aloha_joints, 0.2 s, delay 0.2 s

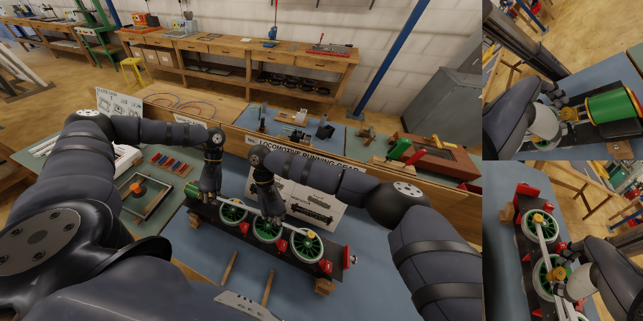R joints 76 -6 -98 75 99 -111 -143, 382 45 180, 0 1 -100, -66 -76 -1, 32, tips 15 23 124, 24 71 125, 6 70 125, -10 40 66, -21 39 60. L joints 81 61 -103 107 112 -89 -121, 348 284 181, 0 0 -100, 96 28 0, 32, tips 15 -23 124, 24 -70 126, 6 -71 125, -10 -40 66, -21 -39 59. Torso joints 851. Base. Camera 121 35 720, 60 30 -74, 45 -89 0
[1.413, 1.069, -1.801, 1.872, 1.956, -1.558, -2.115, 0.33, 0.015, -0.023, 0.124, 0.024, -0.070, 0.126, 0.006, -0.071, 0.125, -0.010, -0.040, 0.066, -0.021, -0.039, 0.059, 1.324, -0.112, -1.702, 1.317, 1.731, -1.937, -2.496, 0.34, 0.015, 0.023, 0.124, 0.024, 0.071, 0.125, 0.006, 0.070, 0.125, -0.010, 0.040, 0.066, -0.021, 0.039, 0.060, 0.851, 0.000, 0.000, 0.000]

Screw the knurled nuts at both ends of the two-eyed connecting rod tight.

[1.413, 1.066, -1.801, 1.873, 1.955, -1.557, -2.113, 0.13, 0.015, -0.031, 0.124, 0.024, -0.063, 0.125, 0.006, -0.064, 0.125, -0.010, -0.040, 0.066, -0.021, -0.039, 0.059, 1.324, -0.109, -1.701, 1.322, 1.731, -1.936, -2.491, 0.04, 0.015, 0.034, 0.125, 0.024, 0.060, 0.125, 0.006, 0.060, 0.125, -0.010, 0.040, 0.066, -0.021, 0.039, 0.060, 0.851, 0.000, 0.000, 0.000]
